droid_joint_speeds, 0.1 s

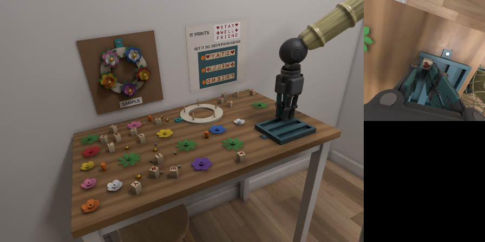R joints 141 50 21 124 -74 -54 -31, 596 -330 822, 0 0 -100, -99 16 0, 19. Torso joints 529. Base. Camera 123 391 1235, 77 -44 -46, -53 -84 -9

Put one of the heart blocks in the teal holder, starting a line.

[0.00, 0.00, 0.00, 0.00, 0.00, 0.00, 0.00, 0.70, 0.000, 0.000, 0.000, 0.00]
